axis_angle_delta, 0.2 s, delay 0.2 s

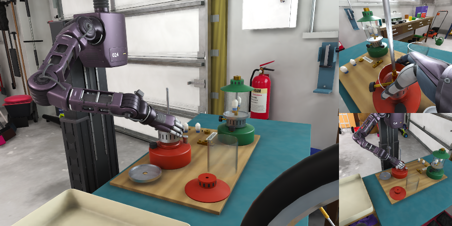R 433 -150 957, -19 66 -73, 96 27 -1, 81, tips 13 -9 104, 18 84 105, 3 85 106, -11 83 103, -23 88 85. Base. Camera 866 -955 1281, -45 85 -28, 89 46 -4

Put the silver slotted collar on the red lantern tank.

position: 0.0 0.0 -1.1; gripper: 6.6; thumb: -0.1 1.4 0.3; index: 0.0 -0.6 0.1; middle: 0.0 -0.7 0.0; ring: 0.0 -0.2 0.0; little: -0.1 0.1 0.0
base: 0.0 0.0 0.0
